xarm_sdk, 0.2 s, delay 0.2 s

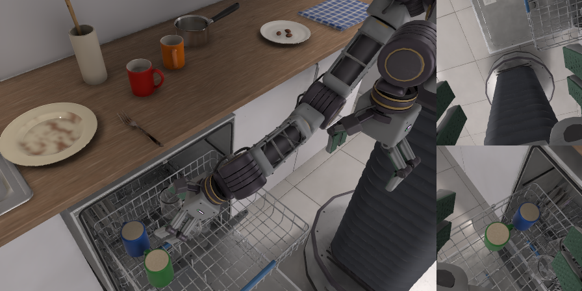R 777 -334 338, 47 -53 -71, -76 -65 -1, 112. L 505 -58 539, 0 0 -100, 0 -100 0, 112. Camera 997 87 1021, -47 -53 -70, -75 67 0
right.set_servo_cartesian([777.1, -333.9, 337.8, -178.9, -45.1, -50.2])
right.set_gripper_position(849)
left.set_servo_cartesian([504.7, -58.1, 539.3, -179.9, 0.1, 0.0])
left.set_gripper_position(850)

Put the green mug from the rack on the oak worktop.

right.set_servo_cartesian([777.3, -333.8, 292.4, -178.8, -45.1, -50.2])
left.set_servo_cartesian([504.3, -58.0, 494.0, -180.0, 0.1, 0.0])
